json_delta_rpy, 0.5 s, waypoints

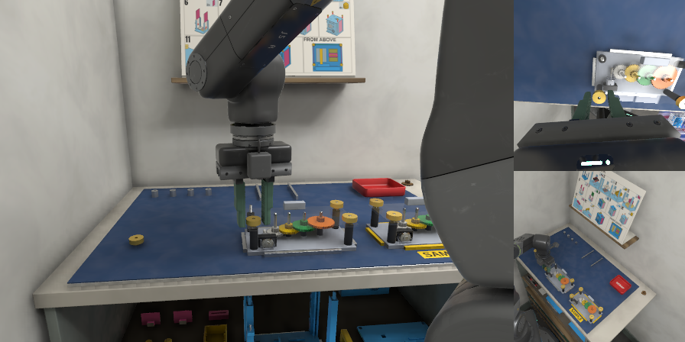R 300 272 871, 0 0 -100, 49 -87 0, 30. Base. Camera -165 143 1074, 94 25 -25, 26 -97 0

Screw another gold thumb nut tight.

{"arm": {"position": {"x": 0.1, "y": 0.0, "z": -0.1}, "rotation": {"roll": -0.2, "pitch": -0.3, "yaw": -46.1}, "grip": 0.14}}
